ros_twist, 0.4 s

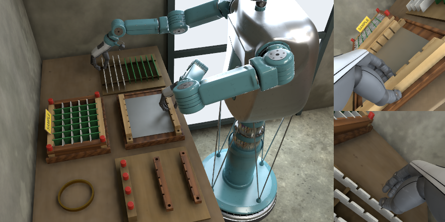R 696 -302 71, 0 0 -100, 99 13 0, 12, tips 15 33 124, 21 60 125, 4 60 125. L 384 0 53, 2 3 -100, -99 -10 -2, 24, tips 15 -26 124, 21 -66 125, 4 -66 126. Base. Camera 507 1091 1065, -7 -72 -69, -100 10 0

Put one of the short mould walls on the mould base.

right_twist: {linear: {x: 0.000, y: 0.000, z: 0.000}, angular: {x: 0.00, y: 0.00, z: 0.00}}
right_gripper: {position: 0.012}
right_thumb: {thumb_x: 0.000, thumb_y: 0.000, thumb_z: 0.000}
right_index: {index_x: 0.000, index_y: 0.000, index_z: 0.000}
right_middle: {middle_x: 0.000, middle_y: 0.000, middle_z: 0.000}
left_twist: {linear: {x: 0.000, y: 0.000, z: 0.000}, angular: {x: 0.00, y: 0.00, z: 0.00}}
left_gripper: {position: 0.034}
left_thumb: {thumb_x: 0.000, thumb_y: 0.010, thumb_z: 0.000}
left_index: {index_x: 0.000, index_y: -0.010, index_z: 0.000}
left_middle: {middle_x: 0.000, middle_y: -0.015, middle_z: 0.000}
cmd_vel: {linear: {x: 0.000, y: 0.000}, angular: {z: 0.000}}
